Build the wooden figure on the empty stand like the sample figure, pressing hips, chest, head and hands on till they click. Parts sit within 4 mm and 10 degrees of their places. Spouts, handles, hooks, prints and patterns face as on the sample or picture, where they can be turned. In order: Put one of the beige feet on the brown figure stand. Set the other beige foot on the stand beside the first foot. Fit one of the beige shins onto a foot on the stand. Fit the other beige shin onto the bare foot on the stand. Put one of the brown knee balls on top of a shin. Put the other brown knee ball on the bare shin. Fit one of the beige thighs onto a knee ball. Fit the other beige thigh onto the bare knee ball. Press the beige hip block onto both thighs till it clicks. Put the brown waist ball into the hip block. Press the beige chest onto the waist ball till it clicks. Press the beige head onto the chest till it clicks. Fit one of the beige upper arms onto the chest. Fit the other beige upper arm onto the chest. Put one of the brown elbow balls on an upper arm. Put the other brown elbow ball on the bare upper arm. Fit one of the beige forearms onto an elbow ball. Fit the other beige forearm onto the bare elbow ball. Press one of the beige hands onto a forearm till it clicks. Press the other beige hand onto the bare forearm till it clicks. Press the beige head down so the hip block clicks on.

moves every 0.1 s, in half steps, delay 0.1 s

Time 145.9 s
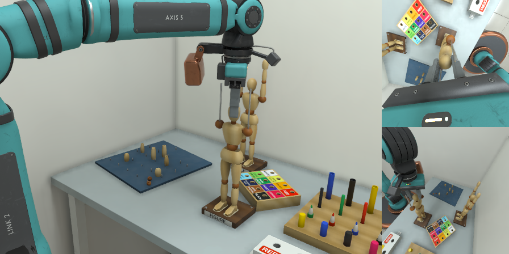C520 R528574475500600500484500401029

R497506499
R497500499
R497498499
R497496499
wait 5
R497496499500500500510
R497496499500500500509
hold
hold
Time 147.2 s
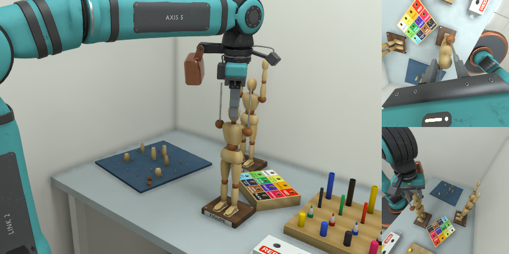C520 R528574475500600500484500401038

R498490501
R497474499
R496450499
R494424502
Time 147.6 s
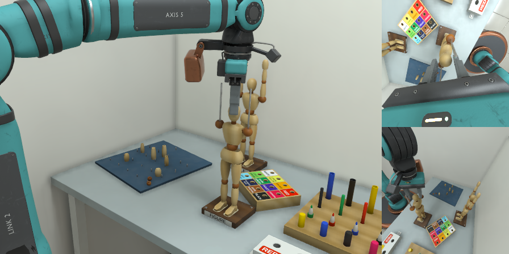C520 R527570475500600500484500401038

R486414509
R472426522501502502500
R451458538500502506500
R434494554501500508500
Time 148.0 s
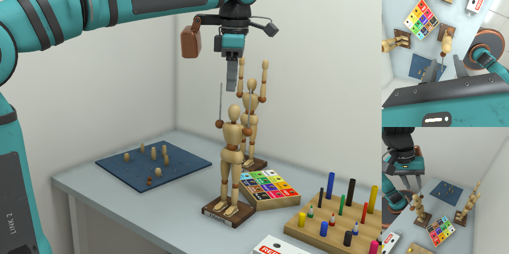C520 R523557479499600501483500401038

R422526562502500512500
R415548567503500514500
R417560568503500514500
R420568569503500514500
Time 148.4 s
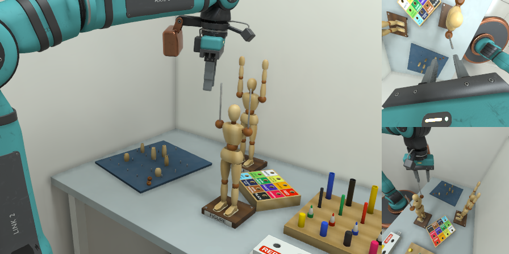C520 R510563489492600501483500401038

R424572570503500516500
R429572572505502515500
R435574577505502515500
R441574581503500516500
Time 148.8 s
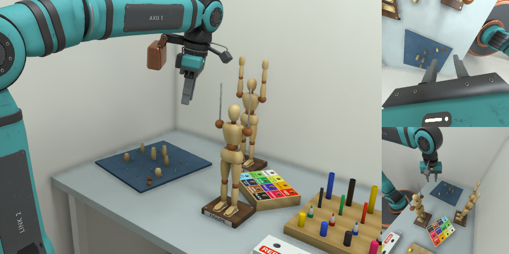C520 R496576503483599503483500402038

R447576586503500516500
R452574588503500516500
R459574590505502515500
R464574594505502515500
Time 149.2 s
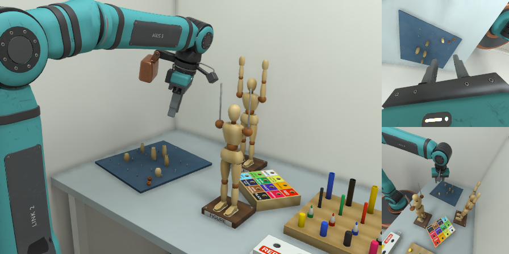C520 R487590520474596504482499402038

R471574596505500515500
R476572597503500514500
R478572598503502514500
R480574597504502513500
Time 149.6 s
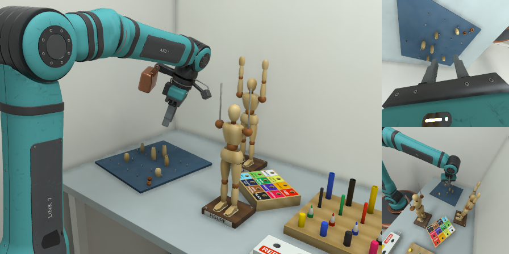C520 R481604538465594506482499402038

R481576593504500513500
R483578588504500511500
R486574572
R491564547
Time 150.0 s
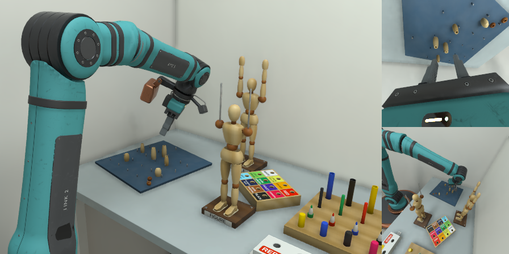C520 R478619556458590507482499402038

R495546523
R498528507
R501516502
hold
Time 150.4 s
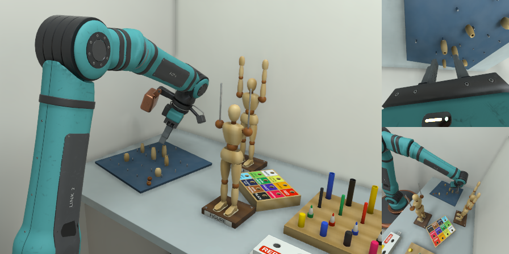C520 R477628561457590508482500402038

R499502498
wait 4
R501498497
R503498497
hold
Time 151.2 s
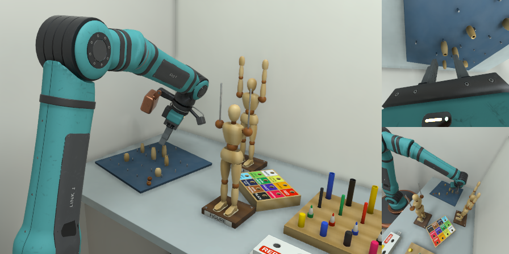C520 R477629561458590508482500402038

R501496497
hold
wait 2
R499512496501500502492
R496528495
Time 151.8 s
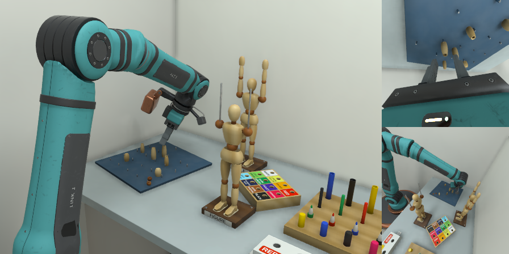C520 R477629561457590508482500402038

R499546496
R499550496
R499538498
R499522498
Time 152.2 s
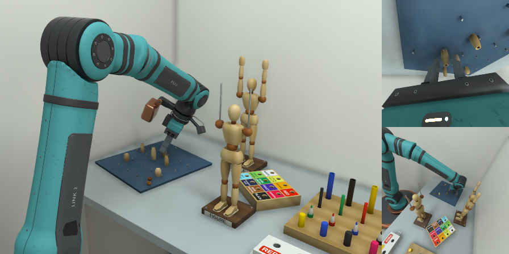C520 R477637560457590508481500402030

R499510498
hold
hold
hold
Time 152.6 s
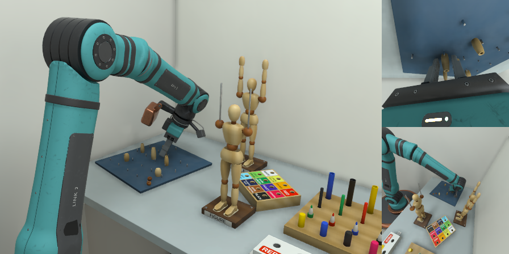C520 R477640560457590508482500402030

R501498497502500499470
hold
hold
hold
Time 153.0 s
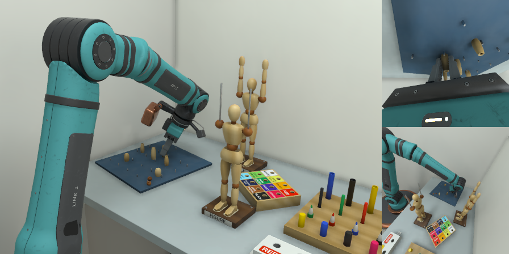C520 R477640560457590509482501402017

R499494498
R499482498
R499468498
R502454493
R506444487
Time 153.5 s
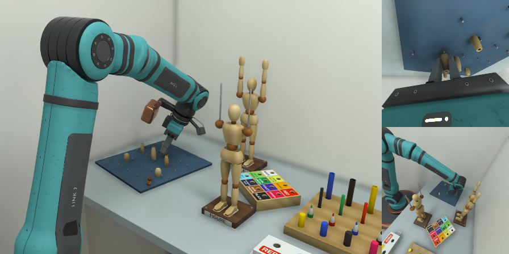C520 R477636560457590509481501402017

R515432470500504500500
R524424452500506500500
R533416436500510500500
R537412428500512500500
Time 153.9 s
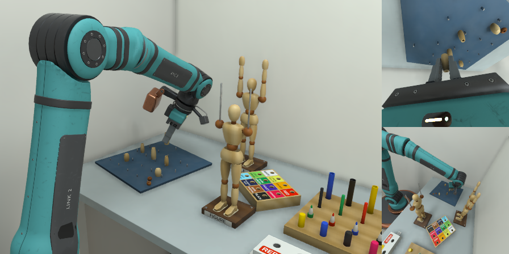C520 R480624554457590510479501402017

R540410425498514501500
R540412423498516501500
R540414423500516500500
R539414421499516498500
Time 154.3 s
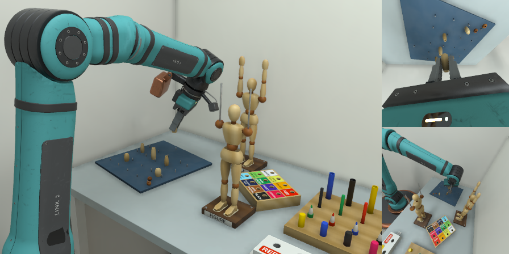C520 R488607540458590514469500405017

R539414421499516498500
R539414421500516500500
R541416423500516500500
R541414423500516500500
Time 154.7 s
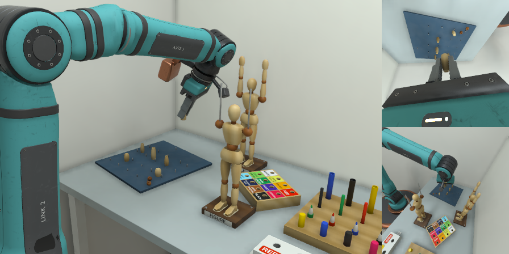C520 R495591525460590519459501409017

R540416423498516501500
R539416421498516501500
R539416421497516499500
R541416421499516498500
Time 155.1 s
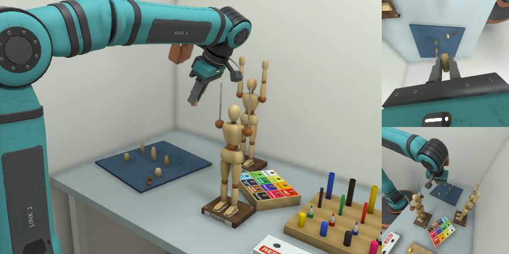C520 R503576511462590523450500414017

R541416421499516498500
R541416421500516500500
R541418421500514500500
R539422421500512500500
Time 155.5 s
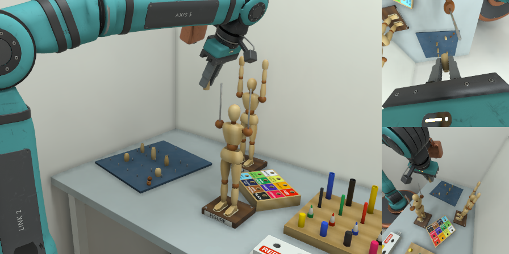C520 R511560496465590527441501419017

R535438429498508501500
R531454441
R521482461497502499500
R509504478
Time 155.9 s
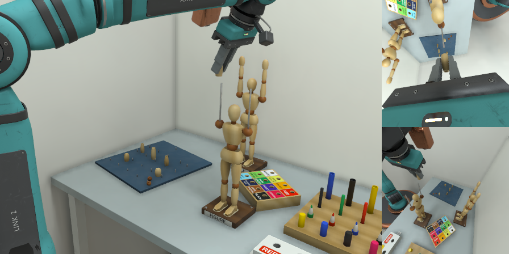C520 R518549483466590528437500422017

R501514491
R499512496
R500508500
R498504501
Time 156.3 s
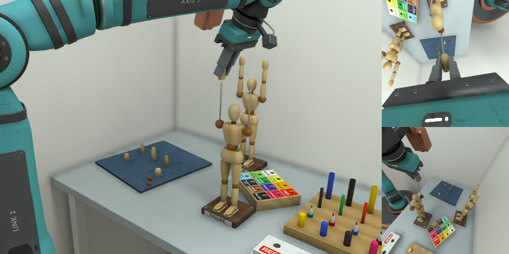C520 R519551481466590528437500423017

R497502499
hold
R497498499
hold
hold
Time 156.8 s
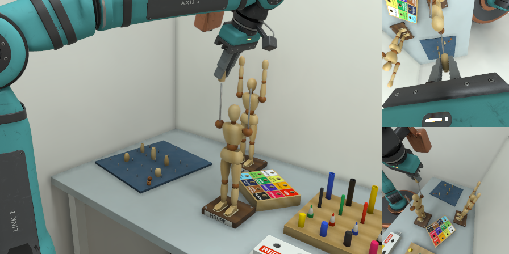C520 R519552481466590528437500423017

hold
hold
R496498499
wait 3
R498504501
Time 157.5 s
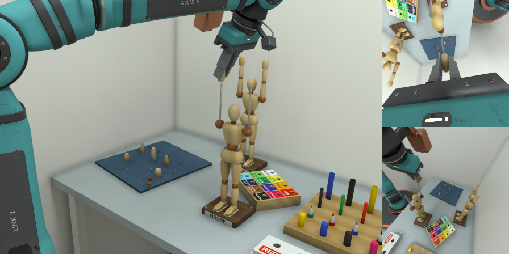C520 R519552481466590528437500423017

R499510503
R499514503
R498520501
R497538499
